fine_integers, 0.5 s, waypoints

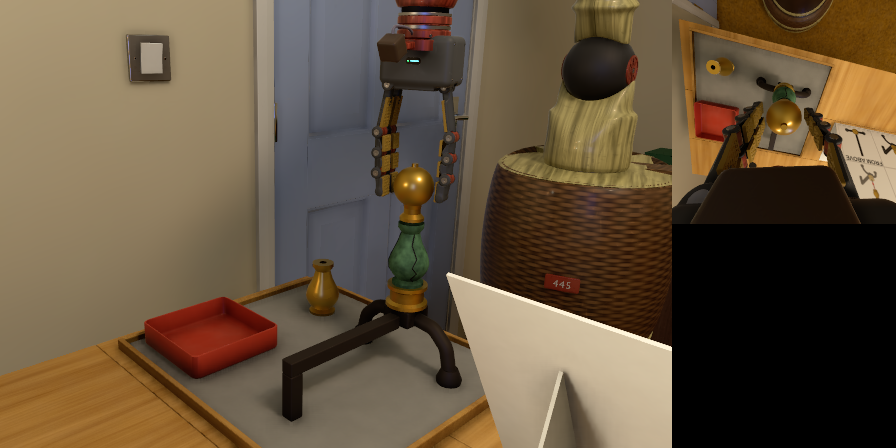R 581 -168 261, 0 0 -100, 7 100 0, 62. Camera 1298 69 428, -86 -42 -29, -44 90 3
58091,-16844,26147,1168,31394,-26,6223

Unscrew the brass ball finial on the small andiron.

58120,-16836,26154,1168,31400,-20,3824
